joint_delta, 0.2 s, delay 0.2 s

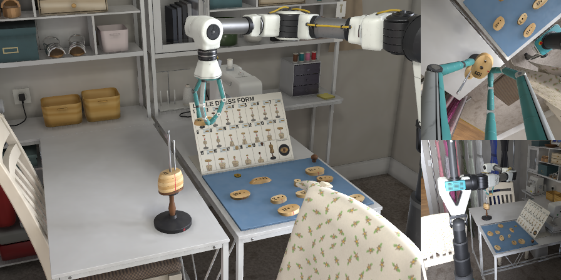R joints 84 63 -79 78 -94 95 86, 557 -419 1122, -1 1 -100, -30 95 1, 27, tips 0 -51 199, 4 2 200, -5 2 200. Torso joints 513. Base. Camera 1037 1018 1698, -29 -87 -39, -95 32 -1

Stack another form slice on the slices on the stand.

R536304500234462509386499t500506500i490495495m511495496 B500500500
